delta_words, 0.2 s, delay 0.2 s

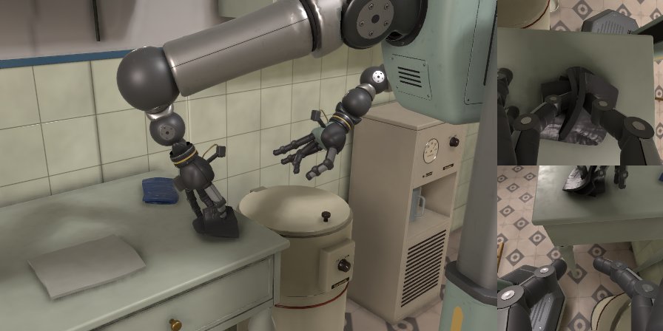R 142 443 1170, -61 65 -46, -61 -2 79, 28, tips 0 -24 145, 23 100 132, 0 22 147, -23 103 129. L -67 500 1046, 46 88 5, 51 -22 -83, 3, tips 0 10 144, 23 -78 146, 0 -10 147, -23 -77 145. Camera 1393, 0 34 94, 100 0 0

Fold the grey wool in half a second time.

R right 0 open 1t500500500i500503497m500500500r500500500 L left 4 down 3 away 5 tipaway 1 cw 1 tipleft 2 open 28t500523501i500481488m500480500r500481489
